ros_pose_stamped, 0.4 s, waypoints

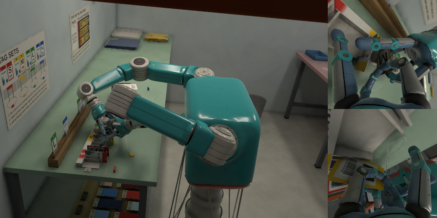R 450 -103 59, -65 34 -68, -72 -1 69, 0, tips 0 -5 112, 75 0 122, 0 6 112, -83 0 119. L 457 -89 63, 71 -38 -59, 64 0 77, 1, tips 0 6 112, 93 0 111, 0 -8 112, -93 0 111. Base. Camera 218 1046 788, 1 -89 -46, -100 -5 8
right_pose: {position: {x: 0.4504, y: -0.1032, z: 0.0593}, orientation: {x: 0.605, y: -0.688, z: -0.374, w: 0.147}}
right_gripper: {position: 0.0000}
right_thumb: {thumb_x: 0.0000, thumb_y: -0.0054, thumb_z: 0.1117}
right_index: {index_x: 0.0751, index_y: 0.0000, index_z: 0.1218}
right_middle: {middle_x: 0.0000, middle_y: 0.0063, middle_z: 0.1116}
right_ring: {ring_x: -0.0830, ring_y: 0.0000, ring_z: 0.1188}
left_pose: {position: {x: 0.4567, y: -0.0892, z: 0.0630}, orientation: {x: 0.687, y: 0.568, z: 0.172, w: 0.419}}
left_gripper: {position: 0.0009}
left_thumb: {thumb_x: 0.0000, thumb_y: 0.0060, thumb_z: 0.1115}
left_index: {index_x: 0.0930, index_y: 0.0000, index_z: 0.1114}
left_middle: {middle_x: 0.0000, middle_y: -0.0083, middle_z: 0.1121}
left_ring: {ring_x: -0.0933, ring_y: 0.0000, ring_z: 0.1111}
base: {forward: 0.0000, left: 0.0000, turn_left: 0.000}

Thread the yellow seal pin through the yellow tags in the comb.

right_pose: {position: {x: 0.4501, y: -0.1029, z: 0.0593}, orientation: {x: 0.605, y: -0.688, z: -0.374, w: 0.147}}
right_thumb: {thumb_x: 0.0000, thumb_y: 0.0025, thumb_z: 0.1046}
right_index: {index_x: 0.0758, index_y: 0.0000, index_z: 0.1218}
right_middle: {middle_x: 0.0000, middle_y: -0.0022, middle_z: 0.1059}
right_ring: {ring_x: -0.0847, ring_y: 0.0000, ring_z: 0.1174}
left_pose: {position: {x: 0.4573, y: -0.0893, z: 0.0627}, orientation: {x: 0.687, y: 0.568, z: 0.172, w: 0.419}}
left_gripper: {position: 0.0000}
left_thumb: {thumb_x: 0.0000, thumb_y: 0.0049, thumb_z: 0.1096}
left_index: {index_x: 0.0890, index_y: 0.0000, index_z: 0.1146}
left_middle: {middle_x: 0.0000, middle_y: -0.0041, middle_z: 0.1085}
left_ring: {ring_x: -0.0893, ring_y: 0.0000, ring_z: 0.1139}
